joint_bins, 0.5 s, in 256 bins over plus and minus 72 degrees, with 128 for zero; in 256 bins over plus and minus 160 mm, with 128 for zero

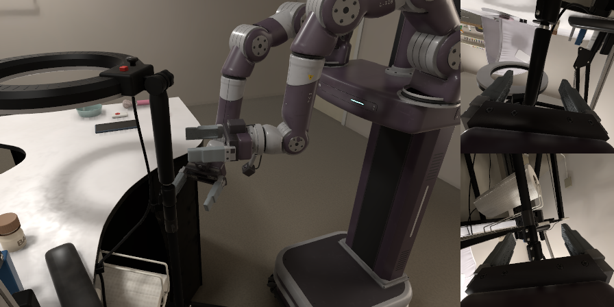R joints -11 79 16 75 -36 -62 6, 594 33 760, 67 65 -35, -70 72 0, 94. L joints -12 39 53 82 0 -85 0, 591 77 935, 98 -21 1, 21 98 0, 94. Torso joints 696. Camera 745 690 1241, -32 -82 -47, -93 36 1

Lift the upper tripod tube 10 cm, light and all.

128 128 128 128 128 128 128 255 127 135 119 117 129 141 127 217 128
